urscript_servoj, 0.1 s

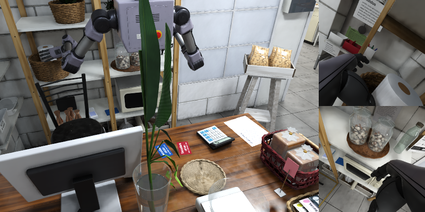R joints -1 24 137 -147 108 -153, 320 -169 205, -28 18 -94, 96 2 -28, 96, tips 15 -12 123, 26 105 124, 5 106 125, -16 106 122, -40 102 103. L joints 14 37 92 152 73 -38, 580 585 232, 84 39 -39, 42 -91 0, 96, tips 15 29 113, 28 -125 110, 5 -128 110, -18 -126 108, -44 -120 88. Torso joints 669. Base. Camera -1296 310 838, 81 -25 -54, -30 -96 -1
servoj([-0.0198, 0.4205, 2.3973, -2.5614, 1.8907, -2.6626]) # right
rq_move(0) # right
set_thumb([0.015, -0.012, 0.123]) # right
set_index([0.026, 0.105, 0.124]) # right
set_middle([0.005, 0.106, 0.125]) # right
set_ring([-0.016, 0.106, 0.122]) # right
set_little([-0.040, 0.102, 0.103]) # right
servoj([0.2492, 0.6414, 1.6124, 2.6557, 1.2771, -0.6645]) # left
rq_move(0) # left
set_thumb([0.015, 0.029, 0.113]) # left
set_index([0.028, -0.125, 0.110]) # left
set_middle([0.005, -0.128, 0.110]) # left
set_ring([-0.018, -0.126, 0.108]) # left
set_little([-0.044, -0.120, 0.088]) # left
set_torso([0.669])
set_base([0.000, 0.000, 0.0000])

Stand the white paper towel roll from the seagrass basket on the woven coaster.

servoj([-0.0197, 0.4209, 2.3972, -2.5603, 1.8913, -2.6621]) # right
servoj([0.3750, 0.5944, 1.4278, 2.6002, 1.1581, -0.6875]) # left
set_thumb([0.015, 0.033, 0.110]) # left
set_index([0.028, -0.125, 0.111]) # left
set_middle([0.005, -0.126, 0.112]) # left
set_ring([-0.018, -0.127, 0.107]) # left
set_little([-0.044, -0.119, 0.088]) # left
